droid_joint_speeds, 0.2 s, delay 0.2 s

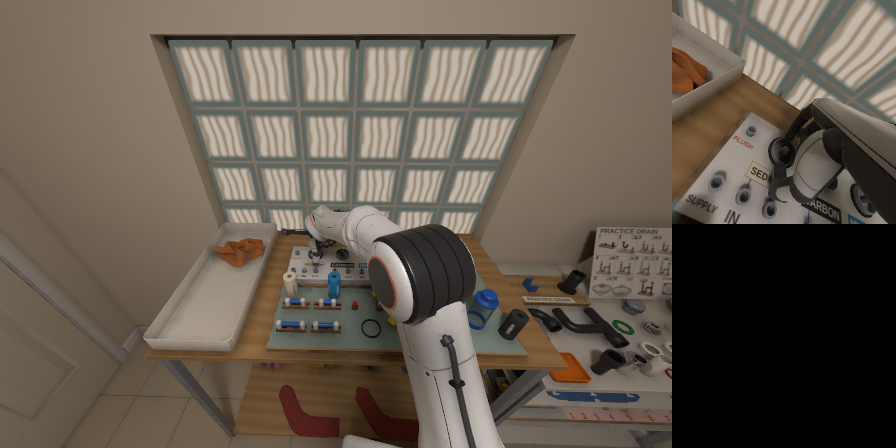R joints -32 31 90 -32 28 37, 686 381 56, 1 9 -100, 98 17 2, 30, tips 22 31 157, 23 102 157, 9 63 91, -15 59 82, -31 58 74. Torso joints 494. Base. Camera 27 174 697, 80 16 -58, 19 -98 0

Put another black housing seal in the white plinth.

[0.00, -0.01, 0.01, 0.00, 0.00, 0.01, 0.89, 0.000, 0.000, 0.000, 0.000, 0.000, 0.000, 0.000, 0.000, 0.000, 0.000, 0.000, 0.000, 0.000, 0.000, 0.000, -0.001, 0.000, 0.000, 0.00]
